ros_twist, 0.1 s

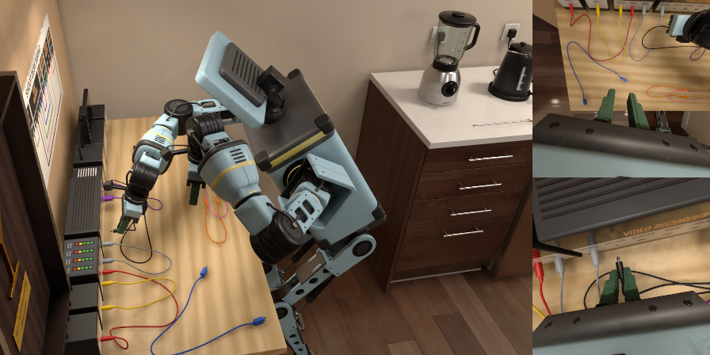R 621 75 60, 42 0 -91, 1 -100 0, 11. L 411 283 320, 15 -3 -99, -21 -98 -1, 23. Base. Camera 508 1364 1184, -21 -78 -59, -97 22 5

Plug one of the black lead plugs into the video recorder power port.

right_twist: {linear: {x: 0.019, y: -0.004, z: -0.020}, angular: {x: 0.07, y: -0.10, z: 0.00}}
right_gripper: {position: 0.000}
left_twist: {linear: {x: 0.000, y: 0.000, z: 0.000}, angular: {x: 0.00, y: 0.00, z: 0.00}}
left_gripper: {position: 0.023}
cmd_vel: {linear: {x: 0.000, y: 0.000}, angular: {z: 0.00}}
